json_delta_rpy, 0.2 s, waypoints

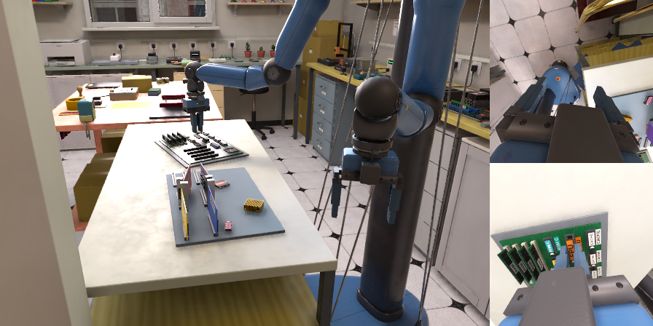R 413 -539 46, 0 0 -100, -99 -12 0, 14. L 354 365 114, 1 1 -100, 81 -59 1, 94. Base. Camera 827 879 477, -37 -85 -37, -92 40 0

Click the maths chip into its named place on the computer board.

{"right": {"position": {"x": 0.1, "y": 0.0, "z": -9.3}, "grip": 0.00}, "base": {"forward": -0.1, "left": 0.0, "turn_left": 0.0}}
